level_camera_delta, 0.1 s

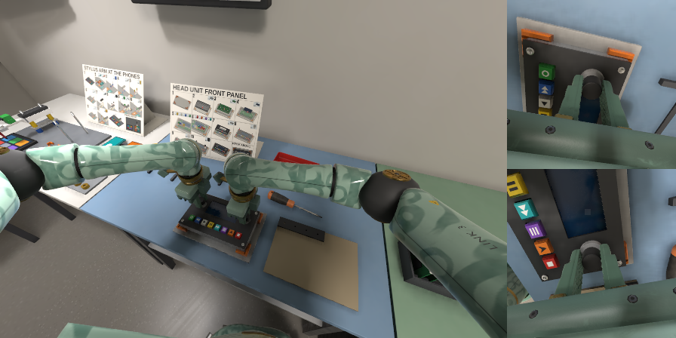R -28 514 290, 0 100 0, 36 0 93, 23. L -176 514 347, 0 100 1, 37 -1 93, 23. Base. Camera 574, 0 72 69, 100 0 0

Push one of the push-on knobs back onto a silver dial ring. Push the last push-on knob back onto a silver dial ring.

R500511500500500500478 L500500499499500500477 B500500500
